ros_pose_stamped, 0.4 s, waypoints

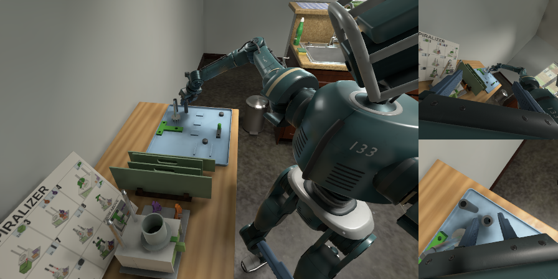R 172 -786 75, 11 -50 -86, -98 -21 -1, 42. L 483 135 423, -7 -99 -10, -91 2 42, 110. Base. Camera 537 190 715, -35 -66 -66, -89 46 1
right_pose: {position: {x: 0.1721, y: -0.7856, z: 0.0750}, orientation: {x: 0.748, y: -0.608, z: 0.208, w: 0.164}}
right_gripper: {position: 0.0421}
left_pose: {position: {x: 0.4831, y: 0.1346, z: 0.4229}, orientation: {x: 0.611, y: -0.421, z: 0.343, w: 0.576}}
left_gripper: {position: 0.1100}
base: {forward: 0.0000, left: 0.0000, turn_left: 0.000}

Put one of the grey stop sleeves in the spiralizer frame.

right_pose: {position: {x: 0.1722, y: -0.7857, z: 0.0753}, orientation: {x: 0.748, y: -0.608, z: 0.208, w: 0.164}}
right_gripper: {position: 0.0014}
left_pose: {position: {x: 0.4832, y: 0.1346, z: 0.4229}, orientation: {x: 0.611, y: -0.421, z: 0.343, w: 0.576}}
base: {forward: 0.0000, left: 0.0001, turn_left: 0.000}
